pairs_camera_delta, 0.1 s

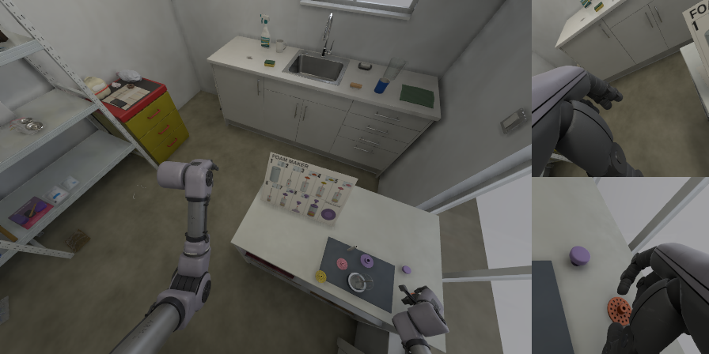R 597 489 727, 5 51 86, 95 -30 13, 20, tips 16 22 108, 23 70 109, 5 43 74, -11 40 66, -27 38 59. L -218 13 700, 0 53 85, -11 84 -53, 96, tips 15 12 123, 26 -105 124, 5 -106 125, -16 -106 122, -40 -102 103. Base. Camera 942, 0 -53 -85

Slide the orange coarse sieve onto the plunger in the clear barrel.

R: position x=+37 y=+20 z=+11 rotation rx=+0.0 ry=+2.1 rz=+3.3 grip=-1 thumb thumb_x=+0 thumb_y=+0 thumb_z=+0 index index_x=+0 index_y=+0 index_z=+0 middle middle_x=+0 middle_y=+0 middle_z=-1 ring ring_x=+0 ring_y=+0 ring_z=+0 little little_x=+0 little_y=+0 little_z=+0 | L: position x=+0 y=+0 z=+0 | base forward=+0 left=+0 turn_left=+0.0
